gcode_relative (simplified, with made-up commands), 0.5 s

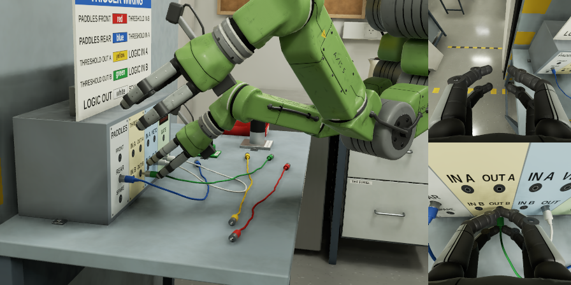R 602 58 954, 76 0 -65, 0 -100 0, 0, tips 18 -2 146, 18 6 147, -18 10 147, -18 -8 146. L 492 469 1165, 79 0 -62, 0 -100 0, 26, tips 18 21 147, 18 -21 146, -18 -21 146, -18 21 147. Base. Camera 239 1187 1300, 20 -95 -23, -98 -21 3

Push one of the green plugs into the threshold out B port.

T1 G91 G1 X13.8 Y0.0 Z0.1 A0.0 B0.0 C0.0 S0.5
T2 G91 G1 X-0.4 Y-0.1 Z0.2 A0.0 B0.0 C0.0 S25.5
